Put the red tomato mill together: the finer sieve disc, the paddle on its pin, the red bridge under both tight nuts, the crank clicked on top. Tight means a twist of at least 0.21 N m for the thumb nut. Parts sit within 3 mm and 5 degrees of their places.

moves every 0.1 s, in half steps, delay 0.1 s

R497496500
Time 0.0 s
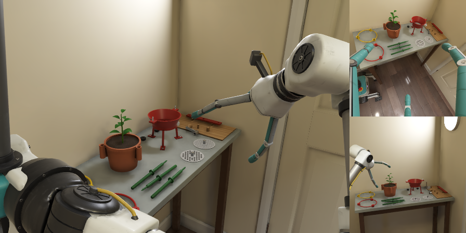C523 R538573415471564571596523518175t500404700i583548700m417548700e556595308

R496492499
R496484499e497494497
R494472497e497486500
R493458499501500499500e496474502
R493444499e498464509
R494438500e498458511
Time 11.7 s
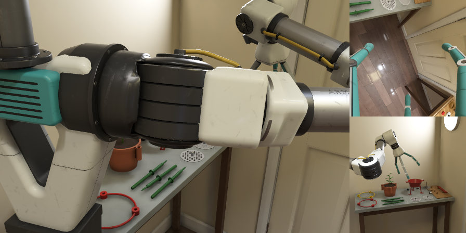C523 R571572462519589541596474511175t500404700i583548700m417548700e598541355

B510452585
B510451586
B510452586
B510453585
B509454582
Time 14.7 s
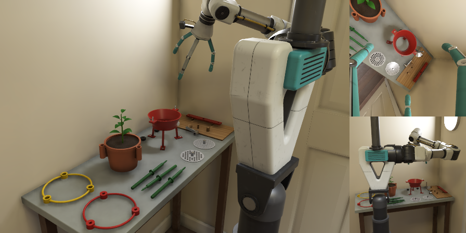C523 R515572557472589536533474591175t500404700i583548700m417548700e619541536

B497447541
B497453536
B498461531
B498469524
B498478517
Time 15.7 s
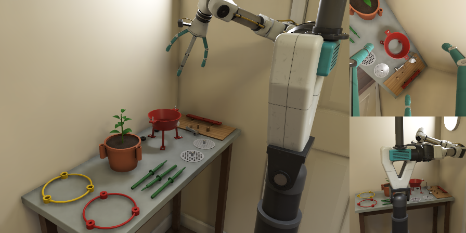C523 R510571568468589532519474594175t500404700i583548700m417548700e615541564

hold
hold
R503500503t500505500i496498500m504498500 B500500500
R500500503500502500500t500510500i491495500m509495500
R497502506t500512500i490494500m510494500
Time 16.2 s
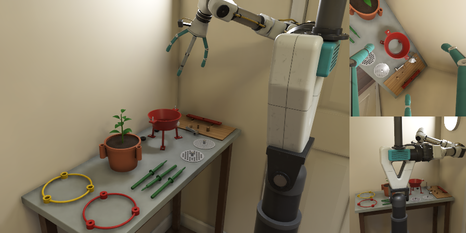C523 R510572568468589531519474594173t500407700i580546700m420546700e616541563

R496504507500504500500t500511500i491494500m509494500
R498508511500504500500t500511500i490494500m510494500
R498512514500506500500t500511500i490495500m510495500
R498516517500506500500t500511500i490495500m510495500
R498520520501508501500t500511500i490495500m510495500
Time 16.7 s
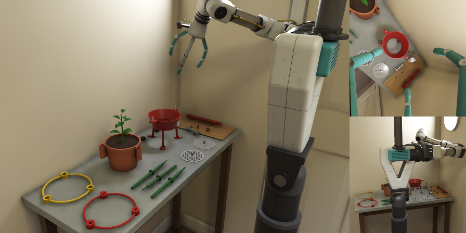C523 R510573571469589532522474594133t500427700i563537700m437537700e616541563

R501526523503508503500t500511500i490494500m510494500
R504530525503510503500t500511500i490494500m510494500
R510538525503510503500t500511500i490494500m510494500
R513544525502512504500t500511500i490494500m510494500
R517550520502512504500t500511500i490494500m510494500
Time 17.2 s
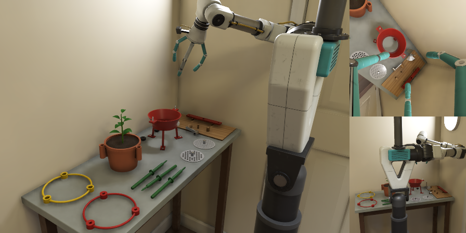C523 R510580576470589535528473592096t500446700i547527700m453527700e618543563

R525552517499514504500t500512500i490494500m510494500
R533556511499514504500t500512500i490494500m510494500
R539560505497514503500t500512500i490494500m510494500
R545564498496516502500t500512500i489494500m511494500
R552566490493516499500t500513500i489494500m511494500
